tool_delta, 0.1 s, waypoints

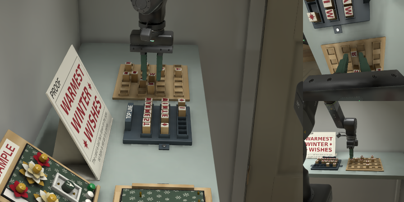R 5 535 1260, 0 100 0, -100 0 8, 27. Base. Camera 597, 0 44 90, 100 -1 0

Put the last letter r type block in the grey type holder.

R498502502500500498500 B500500500
